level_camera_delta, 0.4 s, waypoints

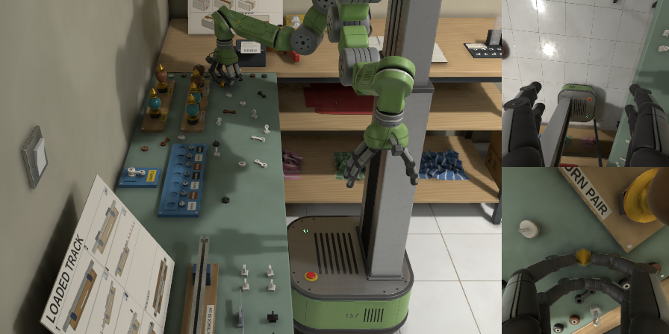R -101 1010 2073, -1 100 0, -75 -1 66, 17, tips 18 -19 131, 18 14 131, -18 6 127, -18 -8 128. L 296 807 1162, 0 100 0, -100 0 -7, 126, tips 18 74 147, 18 -74 147, -18 -74 147, -18 74 147. Base. Camera 1016, 0 56 83, 100 1 0

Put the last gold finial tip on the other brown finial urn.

R498464499500479500485t500503498i500495498m500504502r500497501 L500500500500500500500 B500500500
